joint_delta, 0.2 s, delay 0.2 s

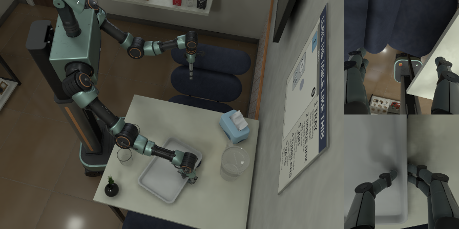R joints 35 28 43 23 -82 16, 545 -508 19, 0 0 -100, 80 -60 0, 17, tips 0 -17 145, 12 17 147, -12 17 147. L joints 42 -14 67 -11 -110 96, 609 126 172, 0 0 -100, 0 -100 0, 126, tips 0 75 145, 12 -74 147, -12 -74 147. Torso joints 742. Base. Camera 457 -1033 1580, 2 51 -86, 100 -5 -1

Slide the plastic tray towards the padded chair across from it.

R500500499500501500490t500508500i500498499m500498499 L500500499500500500500
